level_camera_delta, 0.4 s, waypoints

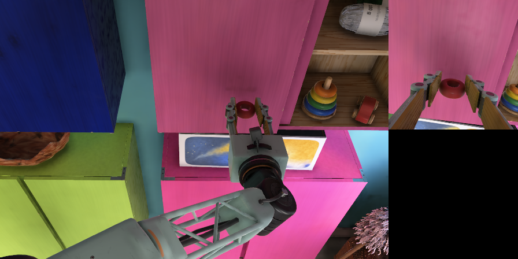R 148 672 675, 0 17 98, 100 0 0, 55. Base. Camera 1149, 1 75 66, 100 -1 0

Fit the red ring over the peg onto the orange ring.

R500500501500500500473 B499386499
